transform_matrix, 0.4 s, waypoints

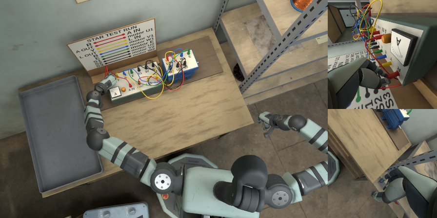R 383 -256 972, -28 -17 -94, 81 49 -33, 17, tips 13 18 104, 13 60 105, 5 36 63, -8 34 56. L 556 567 951, 63 37 -68, -52 85 -1, 0, tips 12 -30 105, 13 -46 106, 6 -37 57, -8 -35 50. Base. Camera 96 211 2268, 24 3 -97, 11 -99 0
right matrix: -0.520 0.805 -0.284 0.383 0.854 0.493 -0.166 -0.256 0.007 -0.329 -0.944 0.972; gripper: 0.017; thumb: 0.013 0.018 0.104; index: 0.013 0.060 0.105; middle: 0.005 0.036 0.063; ring: -0.008 0.034 0.056
left matrix: -0.577 -0.520 0.630 0.556 -0.364 0.854 0.372 0.567 -0.731 -0.015 -0.682 0.951; gripper: 0.000; thumb: 0.012 -0.030 0.105; index: 0.013 -0.046 0.106; middle: 0.006 -0.037 0.057; ring: -0.008 -0.035 0.050
base: 0.000 0.000 0.000

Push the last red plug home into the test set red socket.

right matrix: -0.519 0.807 -0.281 0.383 0.855 0.490 -0.170 -0.256 0.001 -0.329 -0.944 0.972; index: 0.012 0.060 0.105; middle: 0.006 0.036 0.063; ring: -0.008 0.033 0.056
left matrix: -0.576 -0.522 0.629 0.556 -0.363 0.853 0.375 0.567 -0.733 -0.013 -0.681 0.951; gripper: 0.012; thumb: 0.012 -0.022 0.104; index: 0.012 -0.057 0.105; middle: 0.006 -0.037 0.062; ring: -0.008 -0.034 0.055
